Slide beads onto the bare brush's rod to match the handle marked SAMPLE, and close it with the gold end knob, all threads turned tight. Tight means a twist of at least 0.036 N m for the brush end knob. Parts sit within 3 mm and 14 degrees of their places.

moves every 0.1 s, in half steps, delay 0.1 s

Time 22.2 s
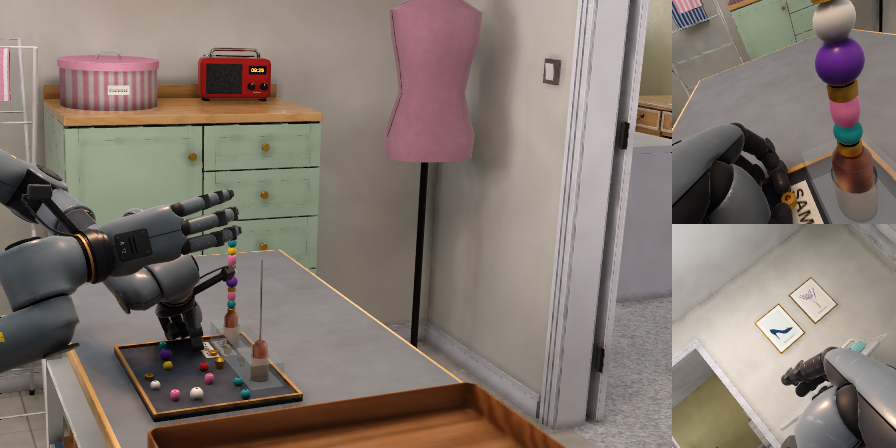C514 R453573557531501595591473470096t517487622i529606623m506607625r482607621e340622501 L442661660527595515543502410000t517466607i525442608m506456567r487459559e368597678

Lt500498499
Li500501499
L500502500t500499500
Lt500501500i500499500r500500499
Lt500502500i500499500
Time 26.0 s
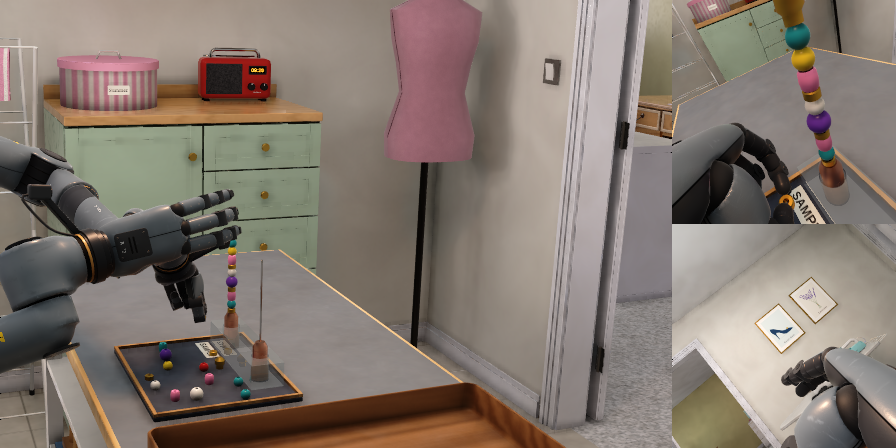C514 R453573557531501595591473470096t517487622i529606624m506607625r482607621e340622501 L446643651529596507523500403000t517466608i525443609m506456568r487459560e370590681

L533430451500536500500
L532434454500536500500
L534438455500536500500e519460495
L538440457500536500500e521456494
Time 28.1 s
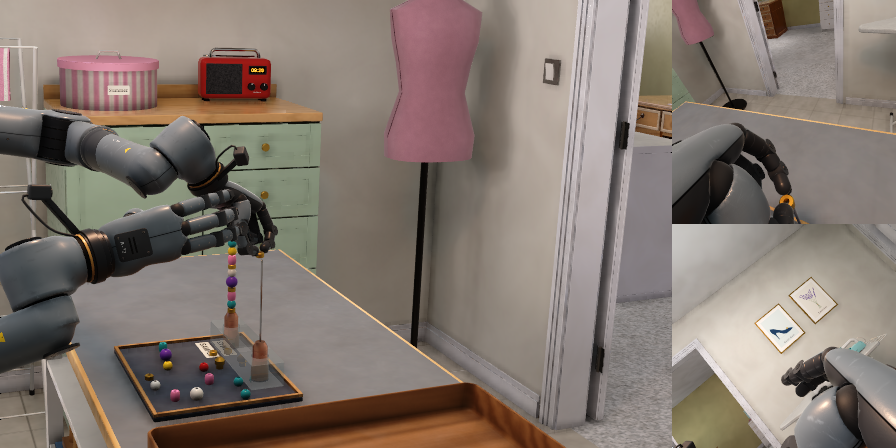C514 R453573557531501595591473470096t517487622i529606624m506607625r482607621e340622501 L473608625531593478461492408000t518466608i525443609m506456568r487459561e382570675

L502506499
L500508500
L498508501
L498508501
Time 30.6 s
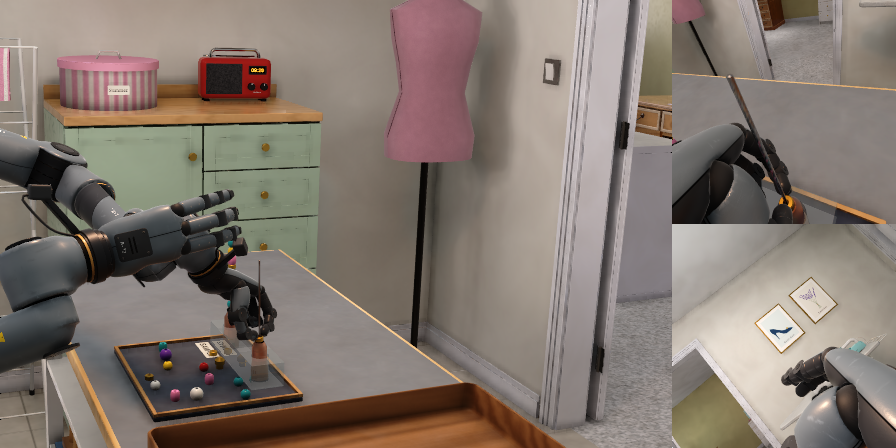C514 R453573557531501595591473470096t517487622i529606624m506607625r482607621e340622501 L473643625532592477461490409001t516467608i525443609m506456569r487459561e379585672

Lt500505500i500495500m500500501r500500501
Li500494500m500500502r500501502
Lt501503500m500500504r500501504
Lt501501500m500500504r500501504
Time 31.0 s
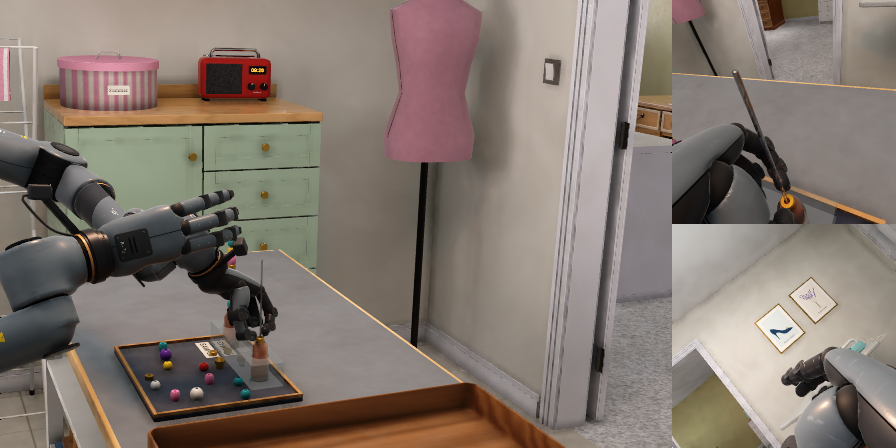C514 R453573557531501595591473470096t517487622i529606624m506607625r482607621e340622501 L473643625532592477461490409008t516471607i525438609m506456570r487459561e379585672

Lm500500503r500500504
Lm500500502
hold
Lm500500501
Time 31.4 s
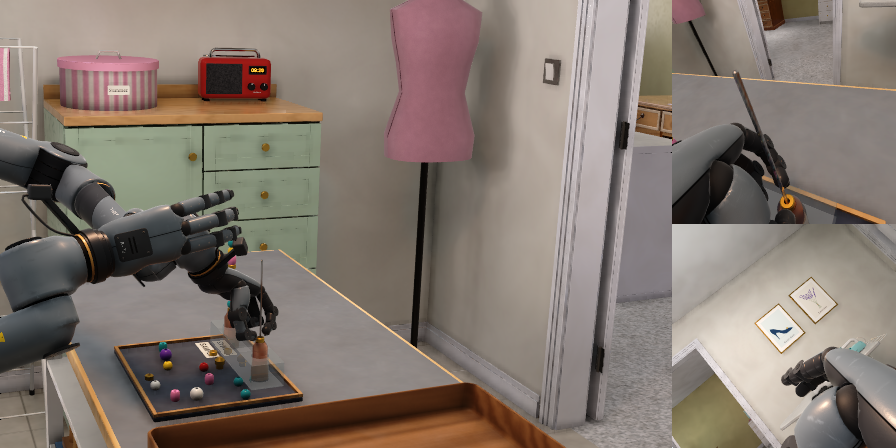C514 R453573557531501595591473470096t517487622i529606624m506607625r482607621e340622501 L473643625532592477461490409010t517472607i526436609m506456574r487460566e379585672

L494500502
L487500506
L476498511
L471496515
L476496511
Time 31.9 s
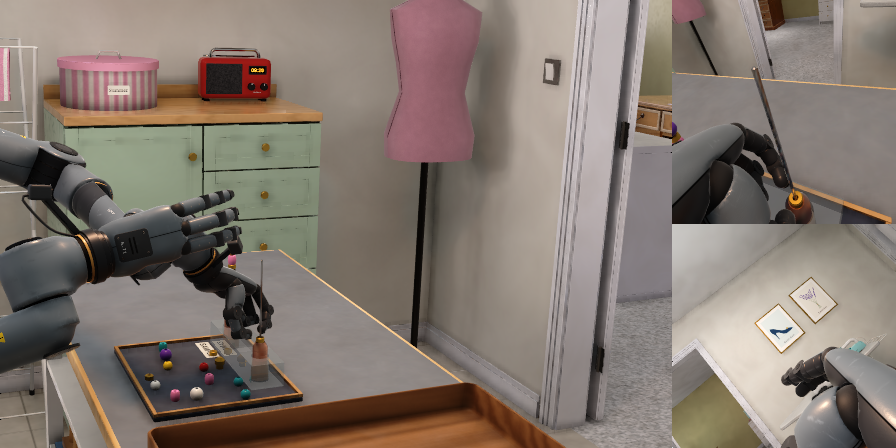C514 R454573556531501595591473470096t517487622i529606623m506607625r482607621e340622501 L470643626532592476461490409010t517472607i526436609m506456575r487460566e377585675

L483498508
hold
L497502500
hold
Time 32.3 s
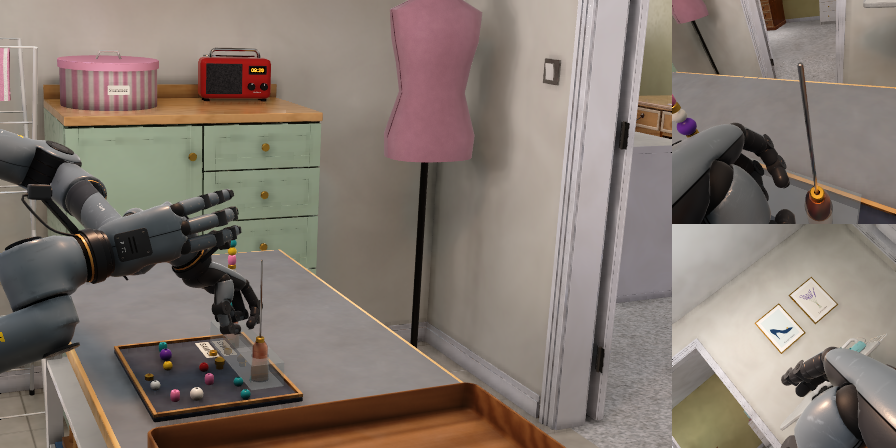C514 R453573557531501595591473470096t517487622i529606624m506607625r482607621e340622501 L466642628532592476461490409010t517472607i526436609m506456575r487460566e375586678

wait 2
Rm500493500r500499500
Rm500467495r502480501
Rm500444474r504448488
Ri500499500m500448458r505437459
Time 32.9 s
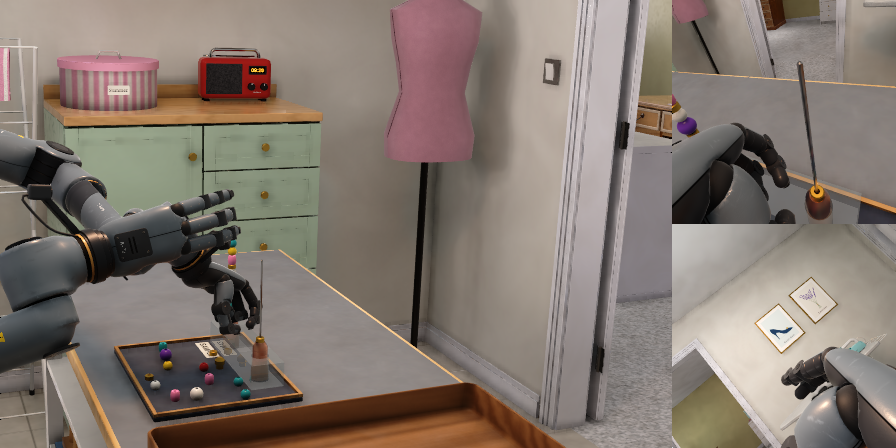C514 R453573557531501595591473470096t517487622i529606624m506596624r482602622e340622501 L466642628532592476461490409010t517472607i526436609m506456575r487460566e375586678

Rm500470460r503456448
Rm500490477r501483459
hold
Rm500499494r500500494
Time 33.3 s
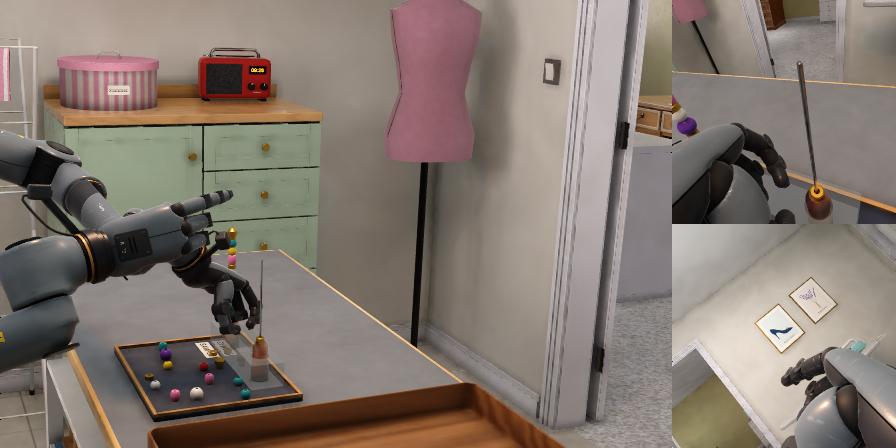C514 R453573557531501595591473470071t517487622i529605624m506545581r487540573e340622501 L466642628532592476461490409010t517472607i526436609m506456575r487460566e375586678

Rt500502501i499492502 L498502501
R499506506498500501500t500508502i499487502 L491498505
R499512511494500502500t500511502i499484499 L480492511
R499518518491498505500t500511501i499489495 L463486521500502497500e477488539
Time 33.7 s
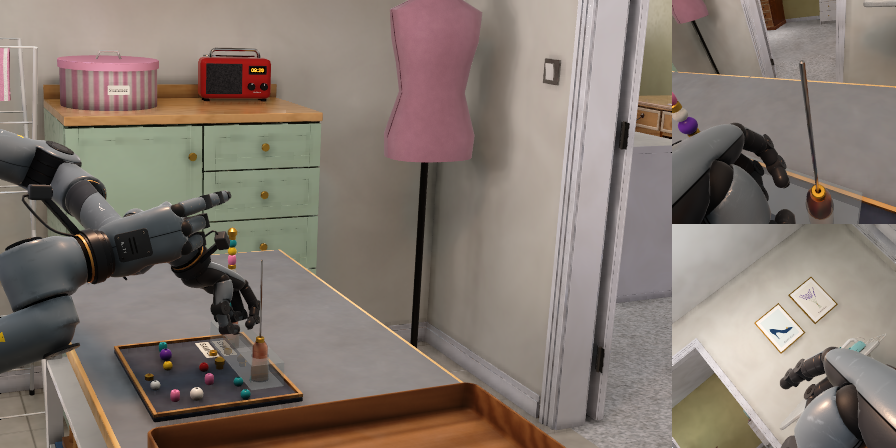C514 R454574557531502595592473470065t517490623i528598625m506544575r487540567e340622501 L465642628532592476461490409010t517472607i526436609m506456575r487460566e374586679

R500522523487498506500t500510498i499490489 L451480531500504497500
R500526528481498508500t500510493i499489486 L439470546500504497500
R499528534477496510500t500511487i499489489 L432464556502506496500
R500528536476496511500t500512486i499490494 L431464565502506496500e427476568
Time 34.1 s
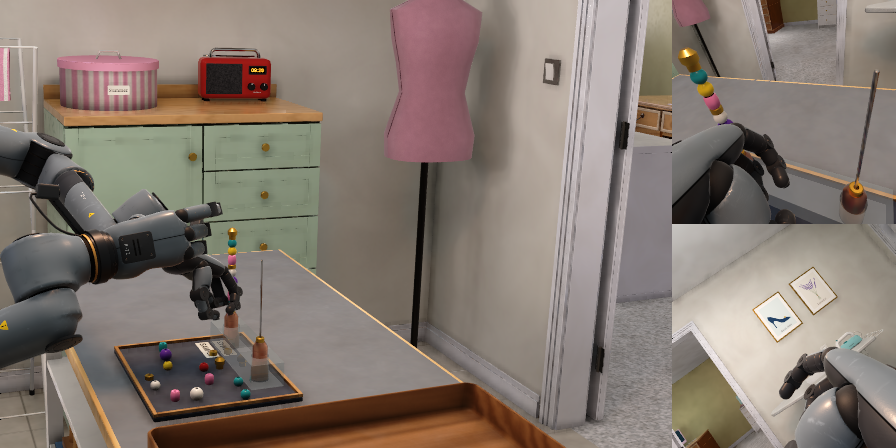C514 R454579562530513595593474474041t517504622i527581615m506544575r487540567e342618494 L455637635533591476459491409010t517472607i526436609m506456575r487460566e366583689

R500526536474496513500t500511490i499490498 L435464569501506494500e418464567
R502526534473496514500t500511495i499495500 L438464573501508494500e409462562
R502526532472496512500t500510498i499495500e551488477 L440464576501508494500e401456556
R502524532472496512500t500504499i500497500 L441464580502508496500e396448546
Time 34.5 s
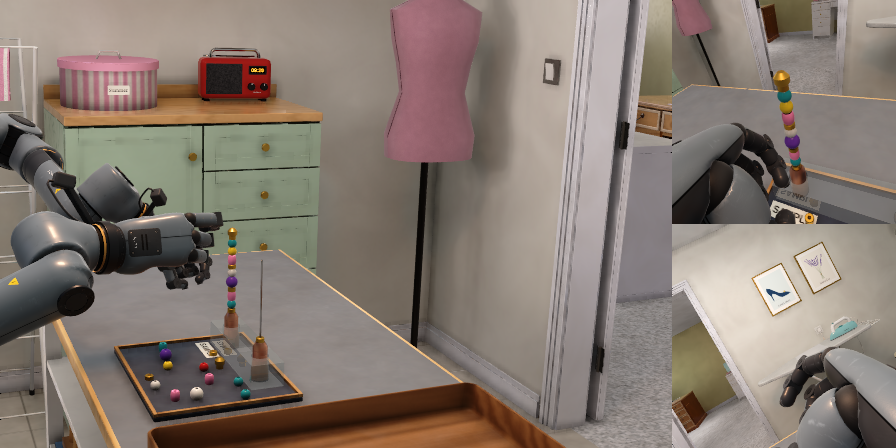C514 R453585570525533591596478482021t517518608i526569609m506544575r487540567e350614487 L440628649536590475454494412010t517472607i526436609m506456575r487460566e348577704

R501522530472496512500t500501500 L444464580502508496500e395442535
R501522530472496512500t500501500 L448466582501506494500e392434525
R502522532473496514500t500503500 L452468584501506494500
R502522532473496514500t500500499i500499500 L454468587501508494500
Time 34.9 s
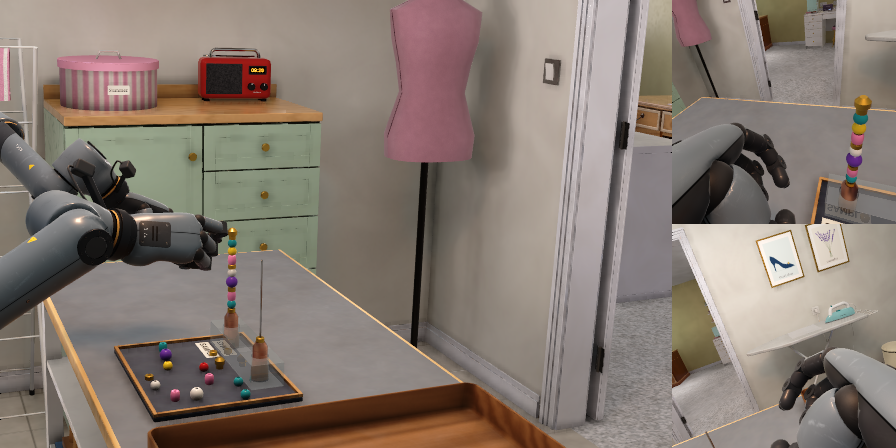C514 R453591576518553583598484489015t517523608i526566609m506544575r487540567e364611484 L428620667538589474449496414010t517472607i526436609m506456575r487460566e324564712

R502524532473496511500t500502499i500497499m500500499r500500499 L457470588500506497500
R502526532473496511500t500502500i500500501m500501500 L460472588500506497500
R502526532472496512500t500502500i500499499m500501500 L463476585502506496500
R502528532472496512500i500502500m500500501 L468480579502504496500
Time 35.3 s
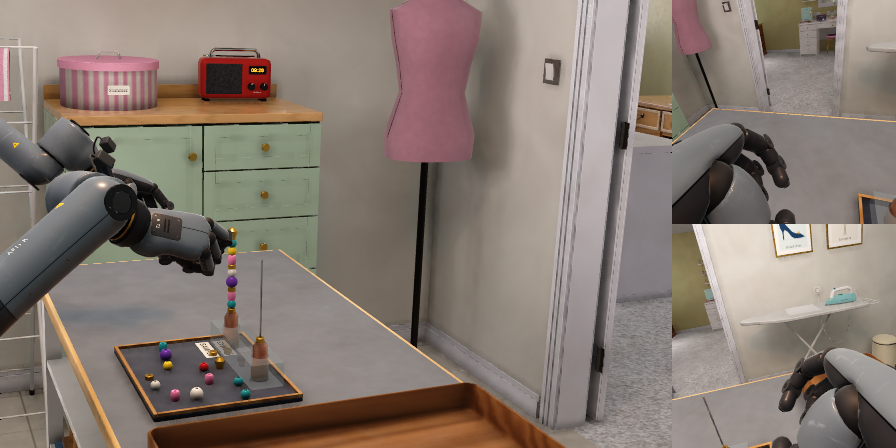C514 R453597583510570570599491494012t517526607i526564609m506544574r487540566e380607483 L418613686540587472445498417010t517472607i526436609m506456575r487460566e303548709

R502530532473496514500i500501500 L474488564500502497500
R502534532474496513500 L482494548
R502534529477496510500 L488498530
R501532524481496508500t500500501e545496531
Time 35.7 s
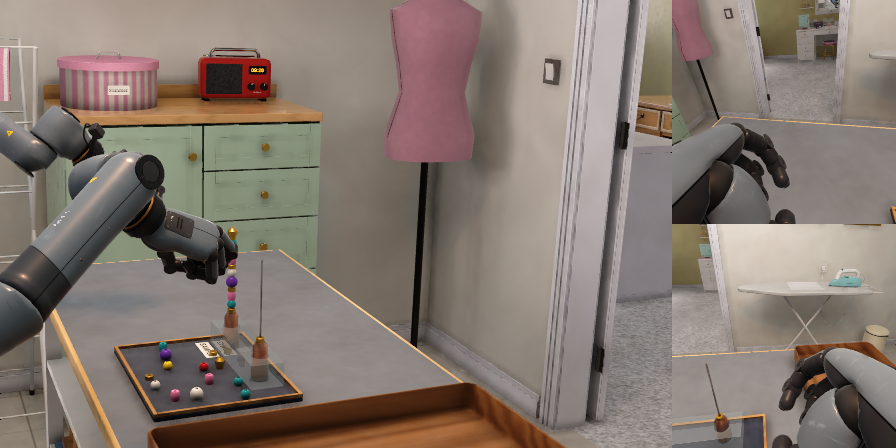C514 R454604589501584554600500498012t517527607i526566609m506544575r487540566e397601487 L412610700541587472443500418010t517472607i526436609m506456575r487460566e293539704

R501530520485498507500 L498502504500500500500
R498524514489498506500
R499516508492498503500
R500510503
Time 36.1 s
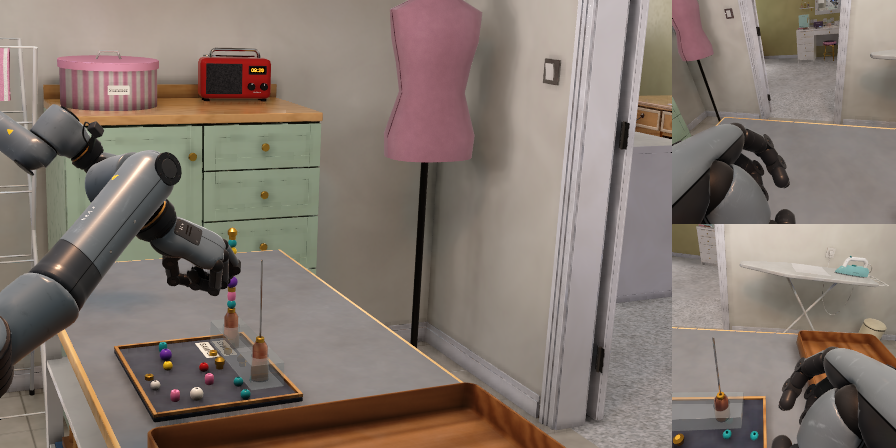C514 R454610593496590544600505499012t517527608i526566609m506544575r487540566e405600493 L412610702541587472443500418010t517472607i526436609m506456575r487460566e292538703

hold
R498502501
hold
R501502502
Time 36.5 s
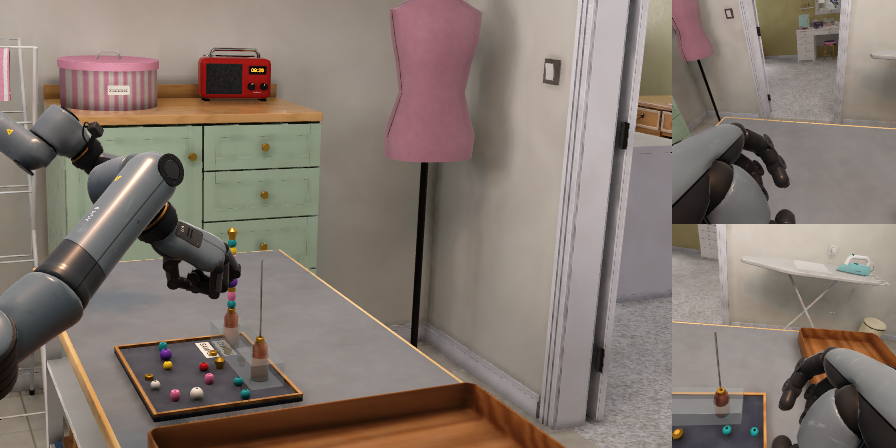C514 R453611594495590542600505500012t517527608i526566609m506544575r487540566e406600493 L411610702541587472443500418010t517472607i526436609m506456575r487460566e292538703

R507508502
R511516504500502500500
R516528508500504500500
R523544510500506500500
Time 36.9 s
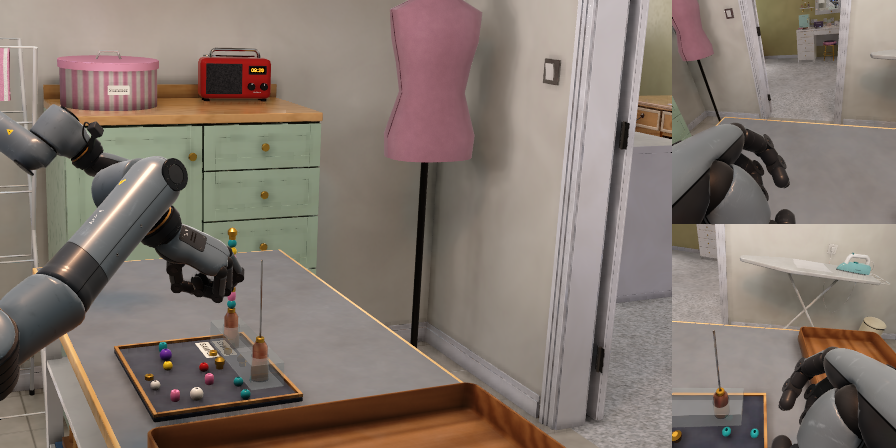C514 R455614595496590542600505499012t517527608i526566609m506544575r487540566e406601494 L411610702541587472443500418010t517472607i526436609m506456575r487460566e292538703

R529562510500508500500e492522512
R530574512502510499500e487528516
R530584512502510499500e485530517
R527590512502512499500e486530521
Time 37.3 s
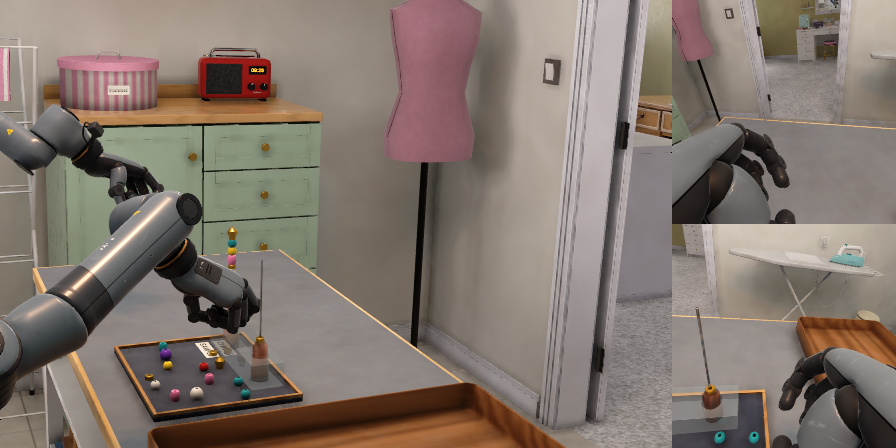C514 R462628598498590543600505493012t517527608i526566609m506544575r487540566e405605497 L412610702541587472443500418010t517472607i526436609m506456575r487460566e292538704

R526588513502512499500e487530523
R522582515502512499500e490528526
R518570516500510497500e493524526
R514556517e494520525
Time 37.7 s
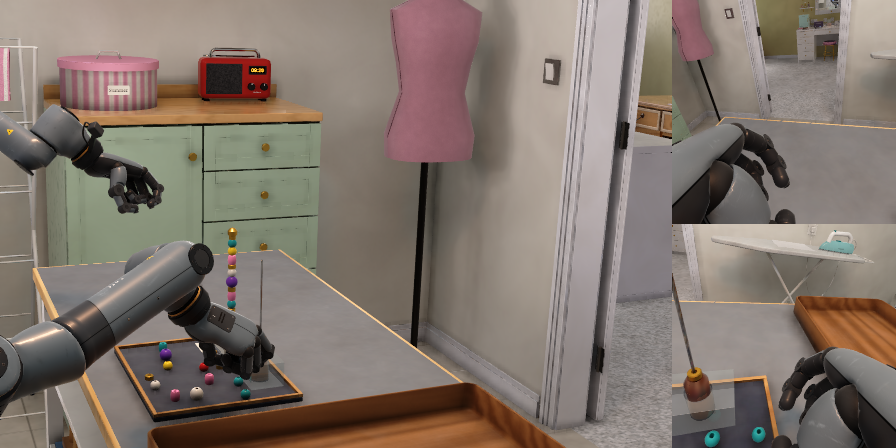C514 R467646601502590544599505484012t517527608i526566609m506544575r487540566e402611502 L411610702541587472443500418010t517472607i526436609m506456575r487460566e292538704

R510538513500504500500
R503524508
hold
R500504500
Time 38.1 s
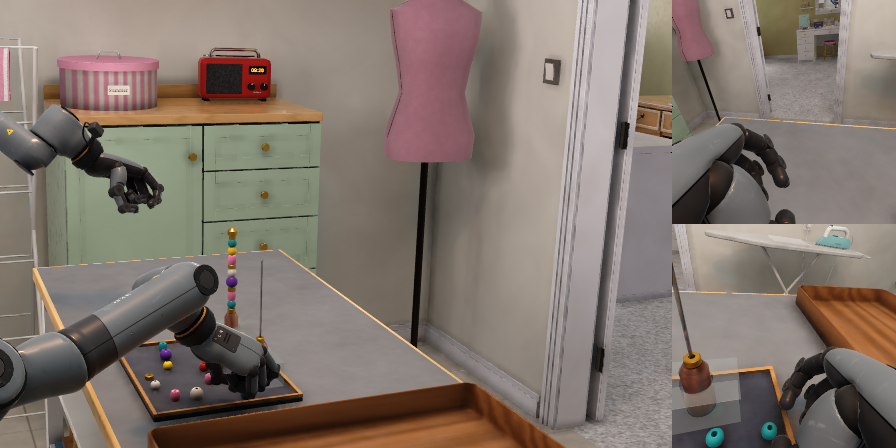C514 R469653603503590543598505482012t517527608i526566609m506544575r487540566e402614506 L411610702541587472443500418010t517472607i526436609m506456575r487460566e292538704

R500502500
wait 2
R504508505
R506514511
R506520511
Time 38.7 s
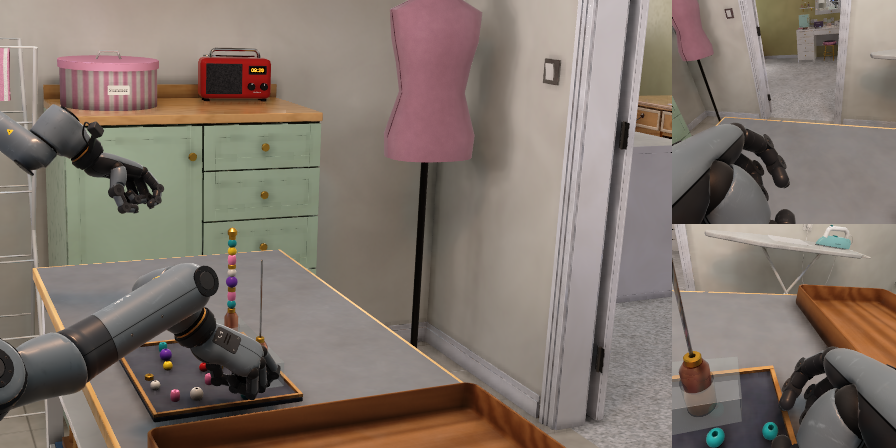C514 R469654604503590544598505482012t517527608i526566609m506544575r487540566e402615507 L411610702541587472443500418010t517472607i526436609m506456575r487460566e292538704

R505522509
R504520505
R502514503
R500508500
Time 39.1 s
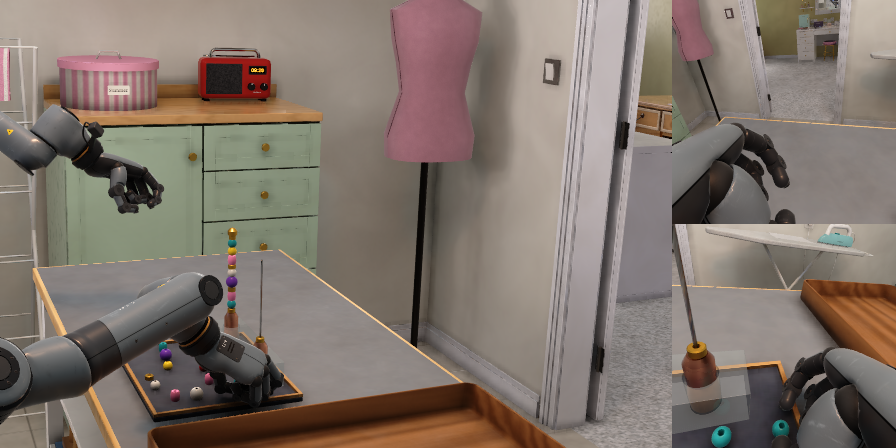C514 R470658606503590543598505482012t517527608i526566609m506544575r487540566e402616509 L412610702541587472443500418010t517472607i526436609m506456575r487460566e292538704

hold
Rt500503500i500497500
R500502500t500505500i500495500
Ri500495500
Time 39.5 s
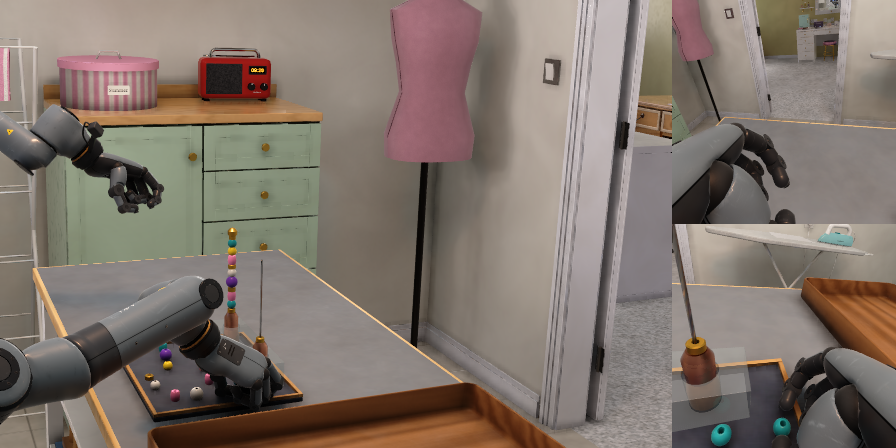C514 R471659606503590544598505482011t517527608i526565609m506544575r487540566e402616509 L411610702541587472443500418010t517472607i526436609m506456575r487460566e292538704

Ri500495500
Ri500495500
Rt500501500i500495500
Rt500502500i500497500
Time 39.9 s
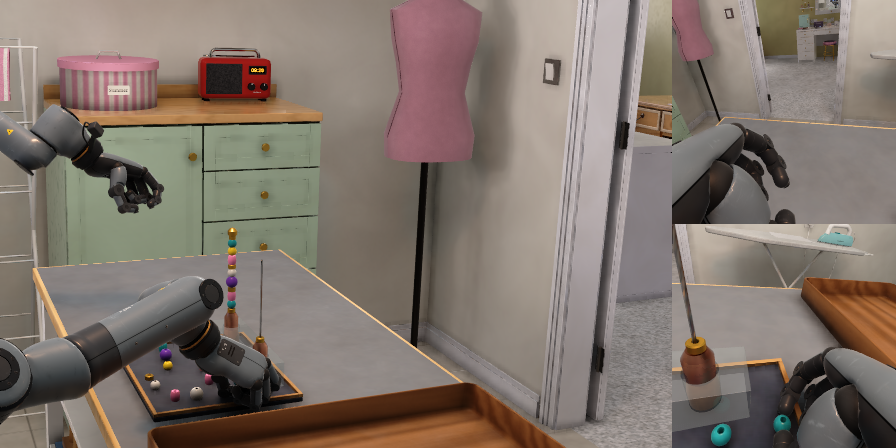C514 R471659606503590544598505482004t517531608i525559609m506544575r487540566e402616509 L411610702541587472443500418010t517472607i526436609m506456575r487460566e292538704

Rt500500499i500499499m500500499
Rt501502498i500498498m500500497r500500498
Rt501504498i500496498r500500497
R500498500m500500497
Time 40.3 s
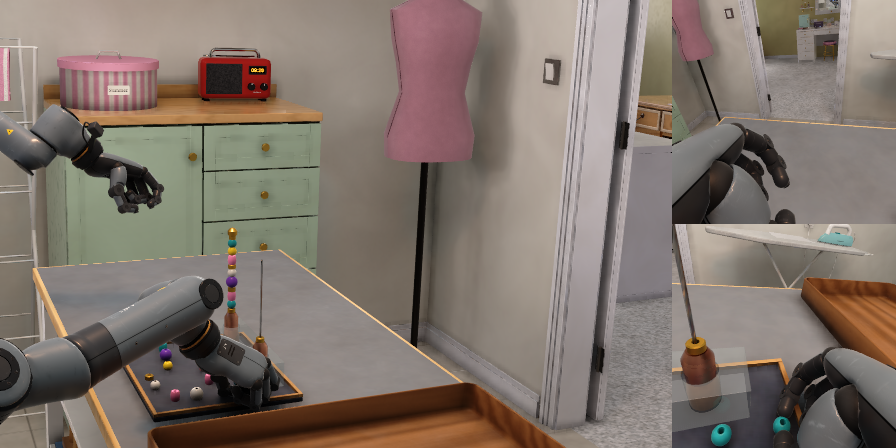C514 R471659606503590544598505482003t517531608i525557609m506544574r487540566e402616509 L411610702541587472443500418010t517472607i526436609m506456575r487460566e292538704

R499492498t500504499m500500497r500500497
R499484498m500500497r500500497
R499468498500502500500m500500497
R500450500502504499500m500500497r500501498e506496501
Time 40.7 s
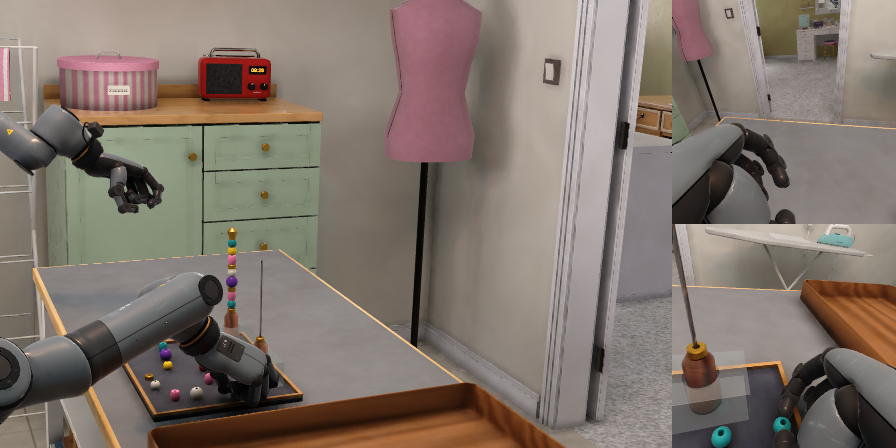C514 R470657606503590543598505482002t517532607i525557609m506544570r487540562e402615509 L411610702541587472443500418010t517472607i526436609m506456575r487460566e292538704

R499432506500506500500m500500497r500501498e523484500
R499420511500508500500e545464502
R501412517500508500500e558450505 L500500500
R502412522498508501500e564444513
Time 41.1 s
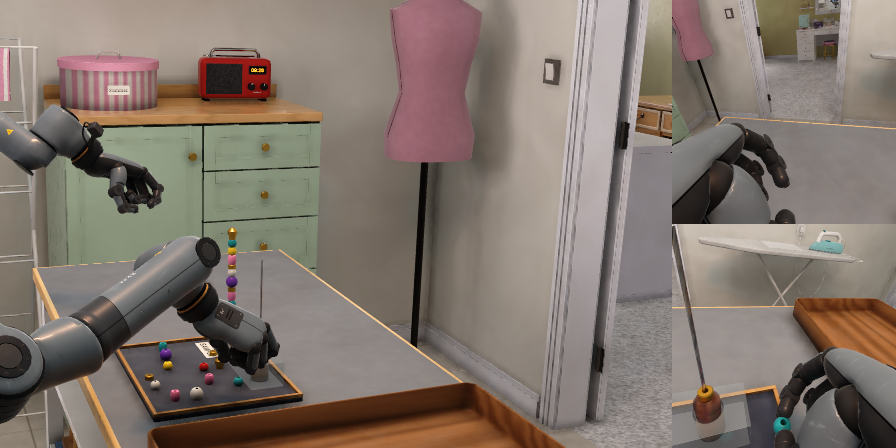C514 R470642607506590544597505478002t517532608i525557609m506544567r487541559e408611509 L411610702541587472443500418010t517472607i526436609m506456575r487460566e292538704

R503410526498510501500e564444523
R504410530500510500500e562438530
R505416535500508500500e553446537
R506422536500508500500e548444541
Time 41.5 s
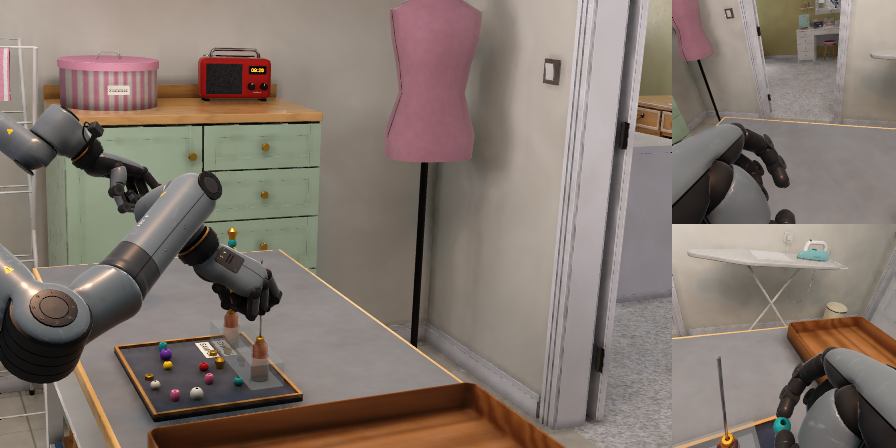C514 R471623612509590543595505470002t517532608i525557609m506544566r487541559e421599513 L412610702541587472443500418010t517472607i526436609m506456575r487460566e292538703

R507438535e540454540
R509452531498504501500e530462535
R507472525e521470527
R506482518e514478517
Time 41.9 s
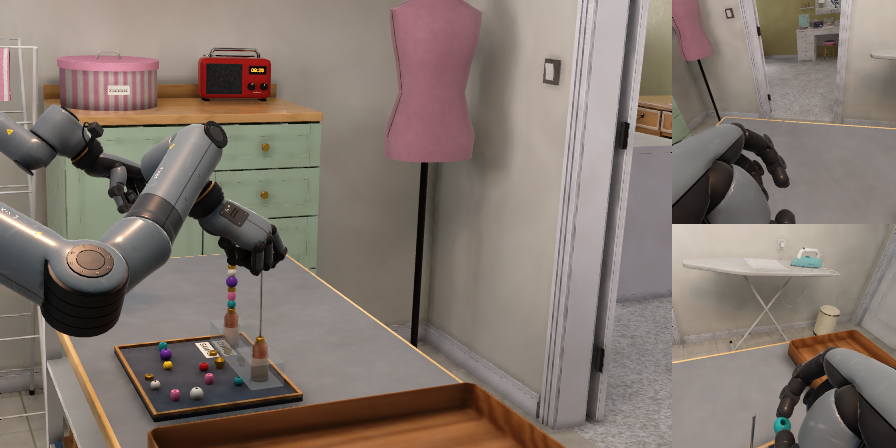C514 R472608619511590542594505466002t517532608i525557609m506544566r487541559e430588522 L411610702541587472443500418010t517472607i526436609m506456575r487460566e292538703

Re507490505
R501498502502500499500
hold
hold
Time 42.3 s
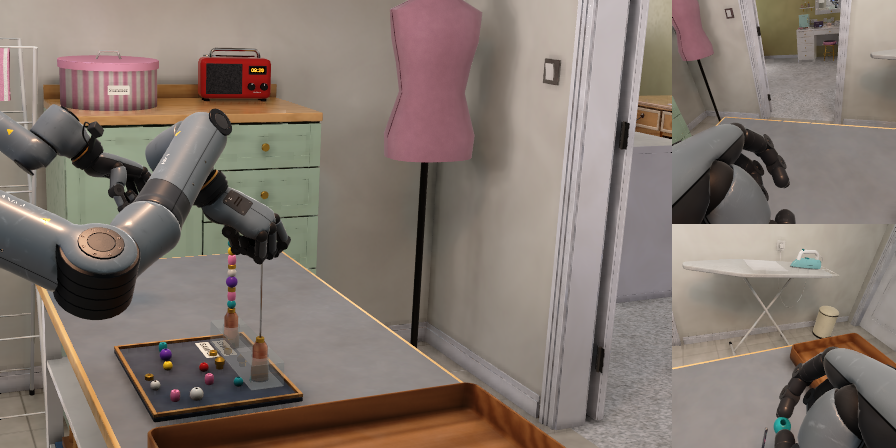C514 R473606622511590542594505466002t517532608i525557609m506544566r487541559e432585524 L411610702541587472443500418010t517472607i526436609m506456575r487460566e292538703

hold
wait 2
R500504500
hold
hold
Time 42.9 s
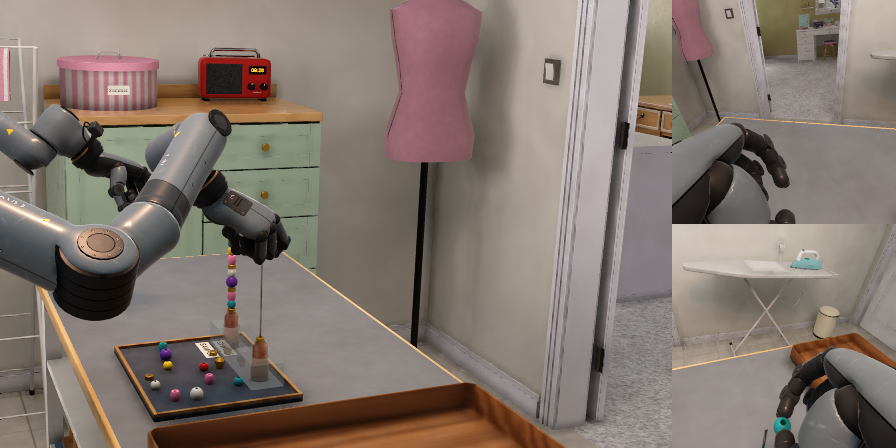C514 R473606622511590543594505466002t517532608i525557609m506544566r487541559e432585524 L411610702541587472443500418010t517472607i526436609m506456575r487460566e292538703

hold
R502502509501500502500
R505504519
R505504516501500502500
R503504510
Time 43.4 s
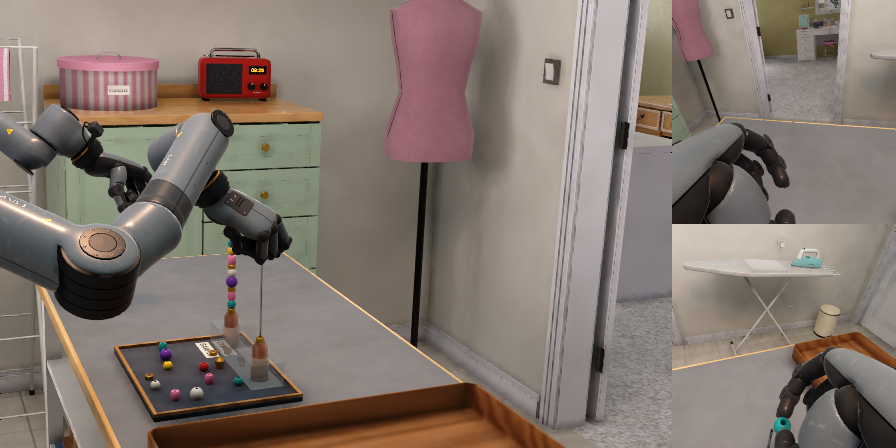C514 R474606624511590543594506466002t517532608i525557609m506544566r487541559e432586526 L411610702541587472443500418010t517472607i526436609m506456575r487460566e292538703

hold
R500504500
R500508500
R500510500
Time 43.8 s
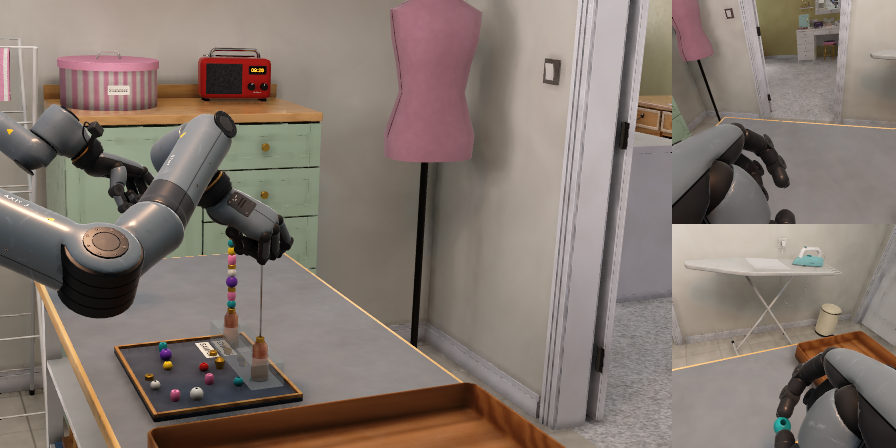C514 R474607625510590543594506466002t517532608i525557609m506544566r487541559e432586527 L411610702541587472443500418010t517472607i526436609m506456575r487460566e292538703

R500514500 L500502500
R500518500
R499518498
R499514498
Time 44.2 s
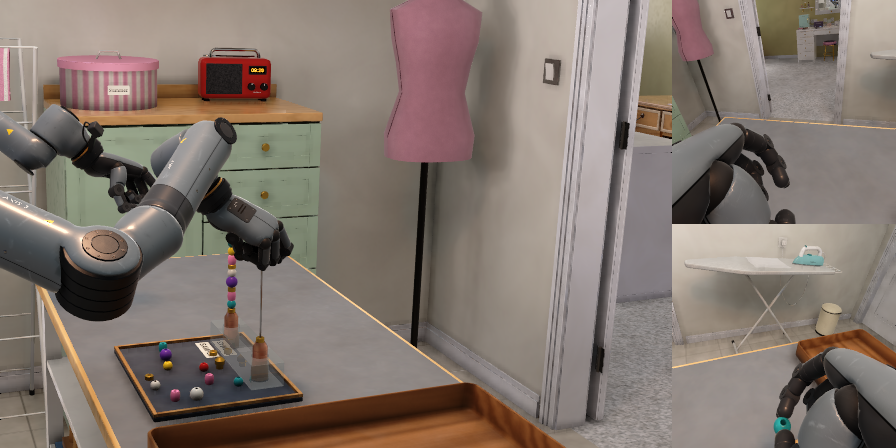C514 R474610625510590543594506466002t517532608i525557609m506544566r487541559e432587527 L411610702541587472443500418010t517472607i526436609m506456575r487460566e292538703

R500510500
hold
hold
hold
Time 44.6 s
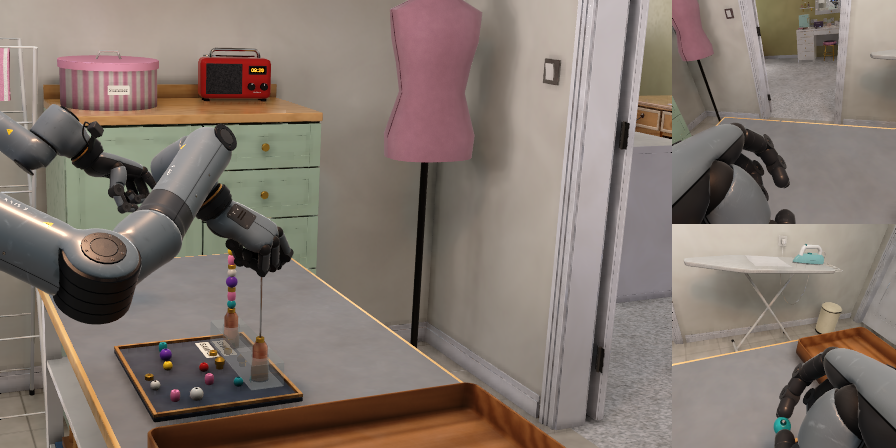C514 R474612625510590543594506466002t517532608i525557609m506544566r487541559e431587526 L411610702541587472443500418010t517472607i526436609m506456575r487460566e292538703

R500510500
R500522500
R500542500
R500558500
